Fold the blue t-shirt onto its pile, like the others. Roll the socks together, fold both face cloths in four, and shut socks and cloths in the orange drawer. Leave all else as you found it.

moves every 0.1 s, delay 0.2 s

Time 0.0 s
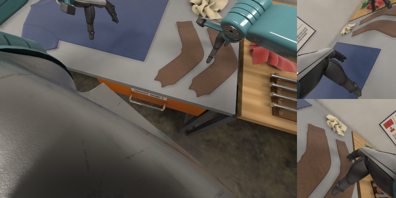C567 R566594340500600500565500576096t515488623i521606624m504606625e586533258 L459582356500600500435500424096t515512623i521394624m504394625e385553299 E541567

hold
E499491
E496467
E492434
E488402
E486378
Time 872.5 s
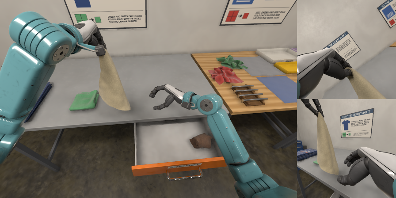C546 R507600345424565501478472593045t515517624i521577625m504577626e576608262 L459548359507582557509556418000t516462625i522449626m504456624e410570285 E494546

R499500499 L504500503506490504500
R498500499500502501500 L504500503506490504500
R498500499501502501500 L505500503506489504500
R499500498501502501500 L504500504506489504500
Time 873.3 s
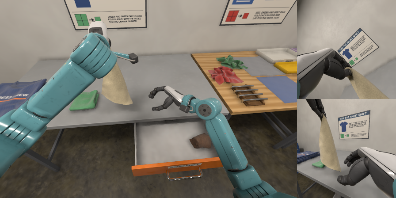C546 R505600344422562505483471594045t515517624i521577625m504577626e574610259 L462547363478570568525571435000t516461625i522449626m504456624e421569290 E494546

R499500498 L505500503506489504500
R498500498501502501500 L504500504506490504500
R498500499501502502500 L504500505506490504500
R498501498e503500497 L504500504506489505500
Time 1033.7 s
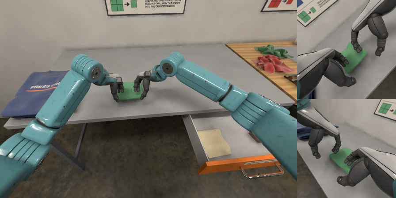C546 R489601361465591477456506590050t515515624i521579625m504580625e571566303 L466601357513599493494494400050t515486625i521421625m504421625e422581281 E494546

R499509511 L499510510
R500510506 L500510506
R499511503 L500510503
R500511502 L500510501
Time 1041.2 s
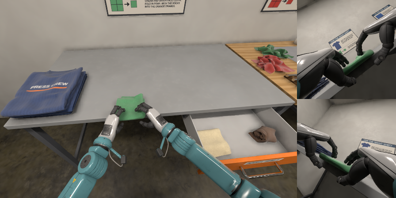C546 R490618338432555548473420554050t515515625i521579625m504579626e581609252 L470618336519559578496580440050t515486625i521420626m504421625e428613219 E494546

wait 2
R500500504501500501500t500505500i500495501m500495500 L500500505501500500500t500495500i500505500m500505500
R500501508502500501500 L499500508
R500500508t500505500i500495500m500495500 L499500507501500500500t500495500i500506500m500505500
R500499505t500505500i500493500m500495500 L499500504t500495500i500506500m500505500
R501499502t500505500i500494500m500495500 L500499502t500495500i500507500m500505500
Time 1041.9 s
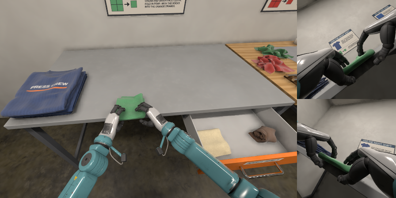C546 R490618340431554549474419553041t515519625i521574626m504574625e579609253 L469618338519559579496581441041t515481625i521425626m504425625e429613220 E494546

R501499501500500501500t500505500i500494500m500495500 Lt500495500i500507500m500505500
R501499500t500506500i500493500m500494500 L500499499501500500500t500495500i500507500m500505500
R501499498t500506500i500493500m500494500 L499499498t500495500i500507500m500505500
R501499498501500500500t500506499i500493499m500494499 L499499498t500495500i500508500m500506500
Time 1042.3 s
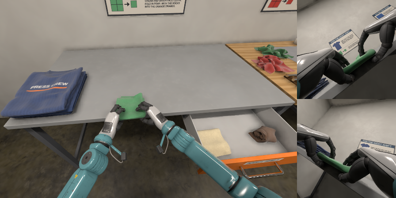C546 R491618341431553549475419553028t515525625i521566626m504569626e579609254 L469617339519558579496581442028t515476625i521433626m504431626e430613221 E494546

R501499498t500506499i500493499m500493499 L499498499t500494499i500508499m500506499
R501499499i500493499m500493499 L500498498t500494500i500509499m500506500
R501498499t500504500 L500498498t500495500i500509499m500506500
R501498499t500504500i500494500m500494499 L500499498t500495500i499508499m500505500
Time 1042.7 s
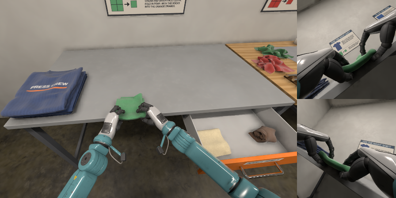C546 R491617340431553549475418552016t515531624i521560626m505564626e580609253 L469617338519558579496581442016t515470625i522440626m504438625e429613220 E494546

R501498498t500505500i500494500m500493499 L499498498t500493499i499508498m500507499
R501497498t499506499i500492499 L499497498501500500500t500494499i499504498m500507499
R501497499t499505499i499491498m500493499 L500497499t500497499m500507499
R501497500t499502500i499496499m500493499 L500497500m501508499
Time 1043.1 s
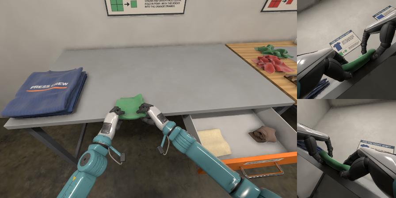C546 R491616340431553549475418552012t516532625i522557627m505560626e581609253 L469616337519557580496582442011t515468625i521443627m504442626e428613219 E494546

R501497500501500500500t499502499m500492498 L499497500m501508498
Rm500492498 Li500503499m500509498
Rm500492499 L500499500t500488497i500507498m500505497
Rm500492498 Lt501473490i499517493m501510494
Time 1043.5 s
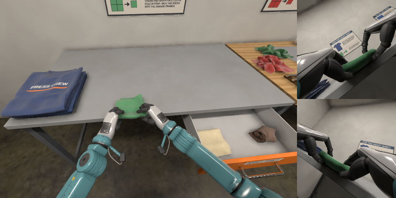C546 R491615340431552549475418551011t516530625i521556627m504555627e581609253 L469615337519557580496582443011t516470625i521443626m504446627e428613220 E494546

Rt500511497i499490497m500495497 Lt504460482i498525488m502514491
Rt501526491i498481492m500491494 Lt504459479i497526486m501516491
Rt503539482i498473486m501486491
Rt505541480i499471485m501484491
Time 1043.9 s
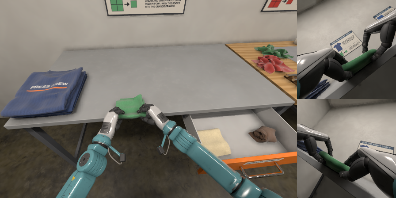C546 R491615340431552549475418551008t516531625i519554626m504554627e581609253 L469614337519557580496582443005t517466624i521445625m508447626e428613220 E494546

Rt505540480i501472485
Li497526486m498516491
hold
R500499499t504540480i497471485 L500500499
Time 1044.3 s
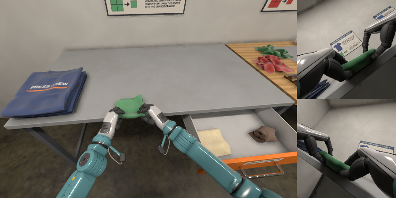C546 R491615340431552550475418551005t517534624i521553626m506554627e581609253 L469614337519557580496582443005t516465624i522445625m507447626e428613220 E494546

R500498497 L500498497t504461479
R501496494m499483491 L500496494
R501494492t504540479i497470484 L501494492
R501493491 L502493491t504461480
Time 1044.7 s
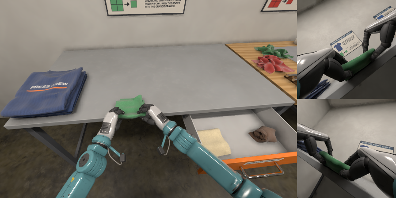C546 R491614338431552550475418551005t517534624i521553626m506554627e582609252 L469613336519557580496582443004t516465624i522445626m506447626e427613219 E494546

R501492490t504541479m500483490 L501492491i497527486
R501491490499500500500 L501492491499500500500m500517491
R501491491 L501492491e486497500
R501492491498500499500 L501491491498500500500e485497501
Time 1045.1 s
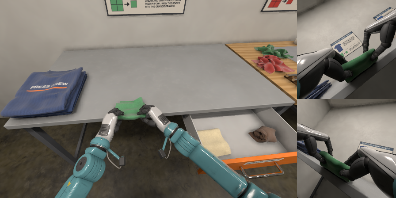C546 R492610334431553549475418552005t517533625i521553626m505553627e584609250 L470610332519557580496581442004t516465624i521445626m505447626e424612217 E494546

R501492491498500499500 L501491491t505460479
R501491491498500499500 L501491491498500500500
R501492491498500499500m500483490 L500492491498500500500
R501491492497500499500e511494506 L500491492497500500500
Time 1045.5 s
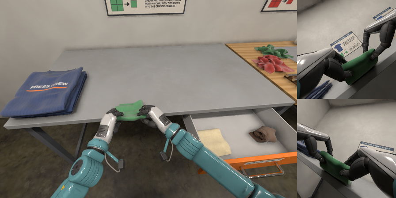C546 R492607330431555548474420554005t517533625i521553626m505553627e587607250 L470607328519559578496580440004t516465624i521445626m503448626e419611217 E494546

R501490492496500498500 L501491492496500501500
R501489492495500497500i497470484 L501490492494500501500i498528486
R501490492494500497500 L500489492493500500500
R501490492493500497500 L500490492492500500500
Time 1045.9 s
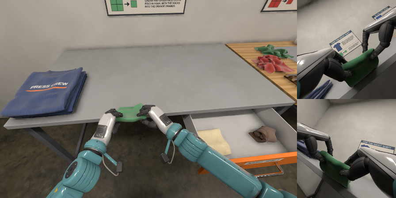C546 R493603327433559545472424558005t517533625i521553626m504553627e592605253 L471603324519564574496576435004t516466624i521445626m503448626e415609219 E494546

R501490493493500496500 L500490493492500501500t505459479m503516491
R501491494492499496500 L501490494491500501500
R501491495492499496500 L500491496491500501500
R501491496491500495500 L500491497490500501500
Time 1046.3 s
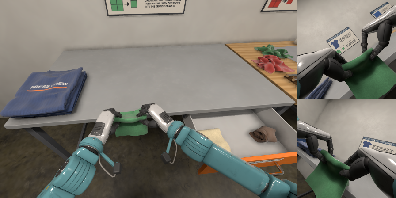C546 R493599324436566539469431565005t517533625i521552626m504553627e595602257 L471599321519571567495569428004t515466625i521446626m503449626e412608223 E494546

R500491497491500495500 L500491497490500501500e499497523
R501491498491500495500m501483490 L500491497490500501500e501496524
R501492499490500495500 L500492498489500501500i498527485
R501493499491500496500 L499492499490500501500
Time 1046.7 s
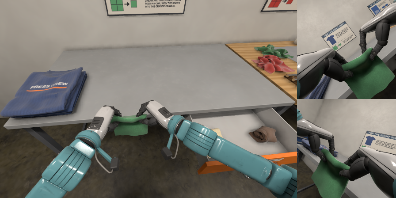C546 R493596321441575529464443574005t517533625i521552626m504552627e596596267 L472596319518581555494557418004t515467625i521446626m503449626e411607233 E494546

R500495499493500497500 L499494500493500501500t505458478
R501497500496500497500 L499496500496499501500
R501498500 L499498501498499500500
L499499501
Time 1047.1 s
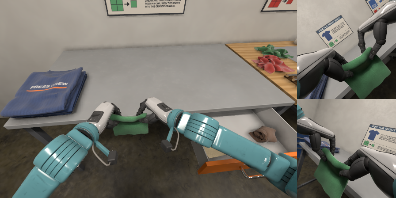C546 R493594321444580521462452579004t517533625i521552626m506552627e596594271 L472594318517587546493548413004t516467625i521447626m503449626e413606239 E494546

hold
hold
hold
hold
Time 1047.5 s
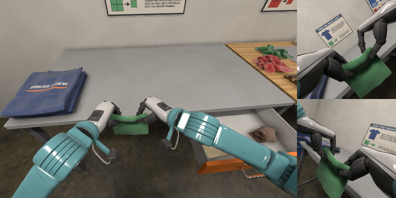C546 R493594320445581520461453579004t517533625i521552626m506552627e595593273 L472593318517587545494547412004t516467625i521447626m503449626e413606241 E494546

hold
hold
hold
hold
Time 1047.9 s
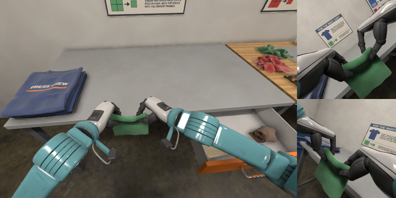C546 R493594320445581520461453579004t517533625i521552626m506552627e595593273 L472593318517587545494547412004t516467625i521447626m503449626e413606241 E494546

hold
hold
hold
hold
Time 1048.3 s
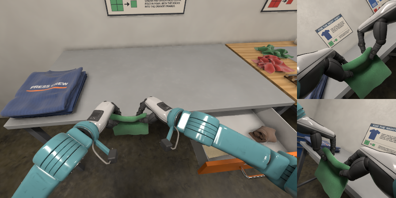C546 R493594320445581520461453579004t517533625i521552626m506552627e595593273 L472593318517587545494547412004t516467625i521447626m503449626e413606241 E494546

hold
hold
hold
hold
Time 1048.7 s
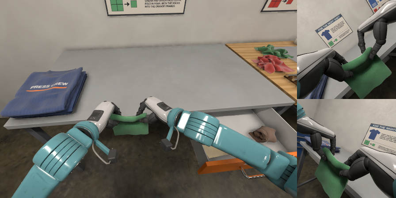C546 R493594320445581520461453579004t517533625i521552626m506552627e595593273 L472593318517587545494547412004t516467625i521447626m503449626e413606241 E494546

hold
hold
B500499500
B500495500
B500488500
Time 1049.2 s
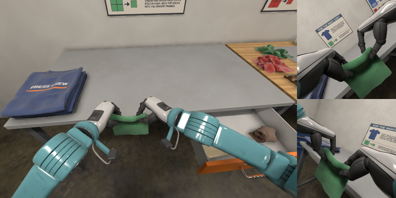C546 R493594320445581520461453579004t517533625i521552626m506552627e595593273 L472593318517587545494547412004t516467625i521447626m503449626e414606241 E494546

B500480500
B500472501
B500464501
B500458501
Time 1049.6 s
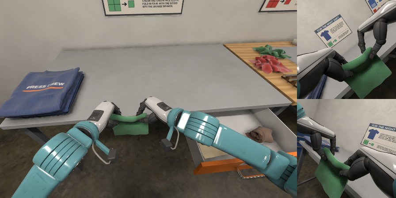C546 R493594320445581521461453579004t517533625i521552626m506552627e596593273 L472593318518587545494547412004t516467625i521447626m503449626e414606241 E494546

B500452501
B500446501
B500441501
B500438501
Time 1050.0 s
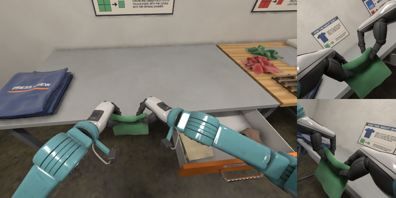C546 R493594320445581521461453579004t517533625i521552626m506552627e596593273 L472593318518587545494547412004t516467625i521447626m503449626e414606241 E494546

B500435501
B500432501
B500430501
B500430501
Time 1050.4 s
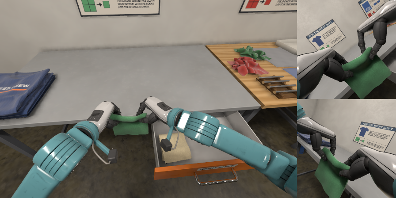C546 R493594320445581520461453579004t517533625i521552626m506552627e595593273 L472593318518587545494547412004t516467625i521447626m503449626e414606241 E494546

B500430501
B500432501
B500434501
B500437501
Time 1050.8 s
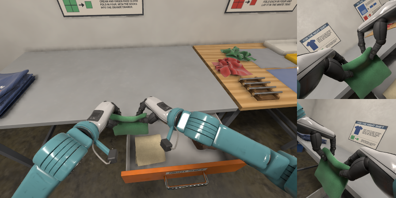C546 R493594320445581520461453579004t517533625i521552626m506552627e592593272 L472593318517587545494547412004t516467625i521447626m503449626e410606240 E494546

B500441501
B501446501
B501451501
B500457501
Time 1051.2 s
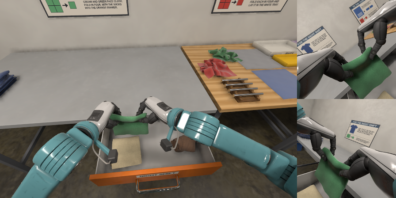C546 R493594320444581520461453579004t517533625i521552626m506552627e595593273 L472593318517587545494547412004t516467625i521447626m503449626e413606241 E494546

B499464500
B500471500
B500479500
R500500502 B500487500
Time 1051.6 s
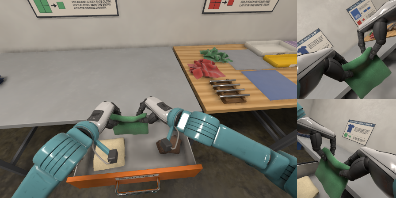C546 R493594320444581520461453579004t517533625i521552626m506552627e595593273 L472593318517587545494547412004t516467625i521447626m503449626e413606241 E494546

B500494500
hold
hold
hold
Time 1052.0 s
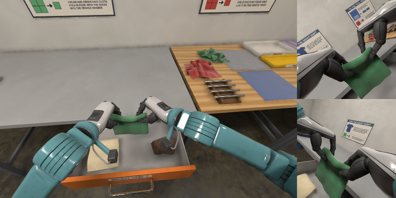C546 R493594320445581520461453579004t517533625i521552626m506552627e595593273 L472593318517587545494547412004t516467625i521447626m503449626e413606241 E494546

hold
R500500500 L500500500500500500500
hold
hold
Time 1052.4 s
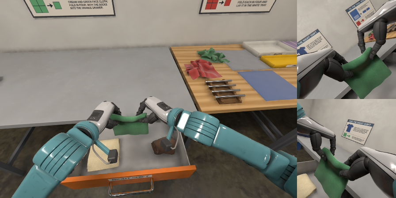C546 R493594320445581521461453579004t517533625i521552626m506552627e595593273 L472593318517587545494547412004t516467625i521447626m503449626e413606241 E494546

hold
hold
hold
hold
